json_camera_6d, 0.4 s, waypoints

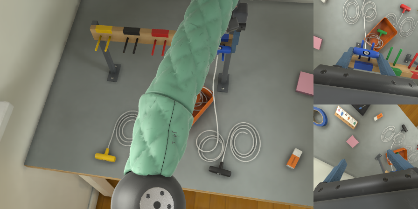R 388 -146 687, 9 45 89, -75 62 -23, 110. L 163 -153 842, 6 62 78, -98 -10 15, 64. Camera 958, -9 -45 -89
{"right": {"position": [0.388, -0.146, 0.687], "rotation": [0.651, 0.649, -0.394, -0.754, 0.615, -0.231], "gripper": 0.110}, "left": {"position": [0.163, -0.153, 0.842], "rotation": [-0.172, 0.778, -0.604, -0.983, -0.101, 0.151], "gripper": 0.064}}

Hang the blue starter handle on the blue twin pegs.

{"right": {"position": [0.387, -0.147, 0.687], "rotation": [0.651, 0.650, -0.393, -0.754, 0.615, -0.231], "gripper": 0.110}, "left": {"position": [0.163, -0.153, 0.842], "rotation": [-0.172, 0.783, -0.597, -0.983, -0.103, 0.149], "gripper": 0.082}}
